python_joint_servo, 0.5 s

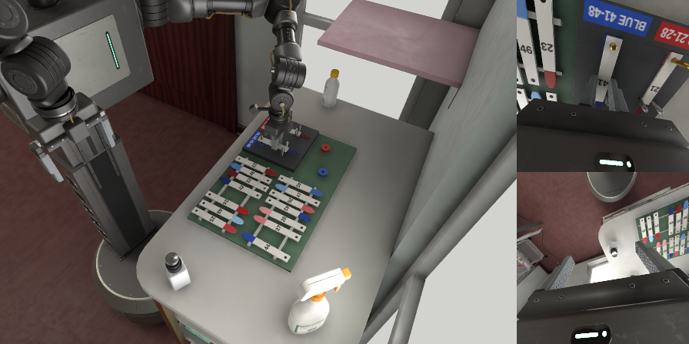R joints 133 28 -94 138 -70 37 -154, 340 -160 404, 0 0 -100, 0 100 0, 110. L joints 81 58 -109 109 -66 -13 148, 424 402 55, 0 0 -100, -16 99 0, 20. Torso joints 901. Base. Camera 908 -328 952, -39 51 -77, 78 63 2
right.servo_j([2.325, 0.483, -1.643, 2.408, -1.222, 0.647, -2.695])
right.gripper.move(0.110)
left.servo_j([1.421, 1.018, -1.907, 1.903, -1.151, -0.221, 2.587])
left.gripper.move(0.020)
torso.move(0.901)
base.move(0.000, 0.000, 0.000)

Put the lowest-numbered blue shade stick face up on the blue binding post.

left.servo_j([1.380, 1.006, -1.910, 1.871, -1.113, -0.240, 2.562])
left.gripper.move(0.016)
